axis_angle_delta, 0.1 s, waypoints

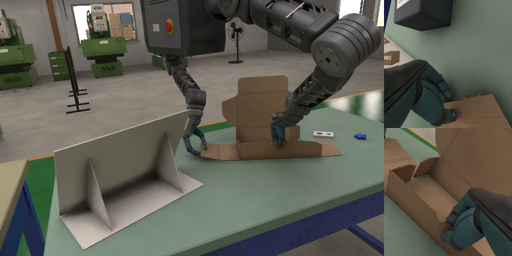R 253 -211 57, 1 0 -100, 38 92 0, 0, tips 16 40 123, 20 52 125, 5 50 123, -12 48 122. L 43 12 24, 28 -52 -81, 92 -8 37, 22, tips 15 -30 124, 21 -65 126, 4 -68 127, -13 -70 123. Base. Camera -525 -903 521, 47 81 -35, 85 -52 -7

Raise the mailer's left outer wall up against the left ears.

right position: -0.1 -0.3 -0.9; rotation: -0.97 0.21 -0.08 0.9; thumb: 0.3 3.0 -1.5; index: 0.0 -2.1 -1.0; middle: 0.0 -0.6 -0.3; ring: 0.0 0.0 0.0
left position: 1.2 -1.0 0.2; rotation: -0.10 0.01 -0.99 25.7; gripper: 2.2; thumb: 0.0 0.0 0.0; index: 0.0 -0.2 0.0; middle: 0.0 0.3 -0.1; ring: 0.1 1.2 -0.3
base: 0.0 0.0 0.1
